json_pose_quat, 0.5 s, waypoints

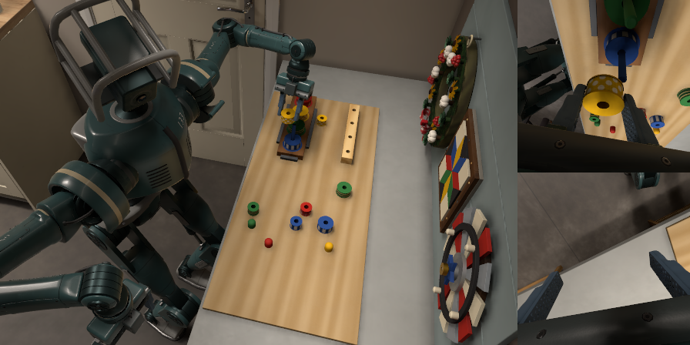R 291 -389 240, 0 0 -100, 0 100 0, 110. L 266 407 168, 2 -38 -93, 100 5 0, 46. Base. Camera 660 -532 1121, -30 56 -78, 88 48 0
{"right": {"position": [0.291, -0.389, 0.240], "rotation": [0.000, 0.000, 1.000, 0.000], "gripper": 0.110}, "left": {"position": [0.266, 0.407, 0.168], "rotation": [0.140, 0.677, 0.710, -0.133], "gripper": 0.046}, "base": [0.000, 0.000, 0.000]}

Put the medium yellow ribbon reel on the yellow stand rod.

{"left": {"position": [0.251, 0.554, 0.157], "rotation": [0.137, 0.678, 0.710, -0.133], "gripper": 0.036}}
